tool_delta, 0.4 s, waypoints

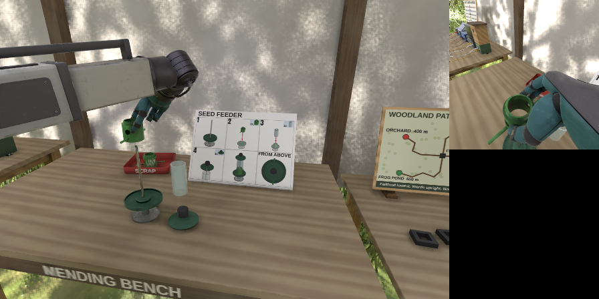R -261 202 715, -54 82 -19, -31 1 95, 51, tips 16 12 122, 25 79 123, 7 78 123, -8 28 65, -16 31 57. Base. Camera 507, 0 36 93, 100 1 0

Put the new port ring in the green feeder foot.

R421501611501497501485t501518496i499490499m500488497r500500498l500500502
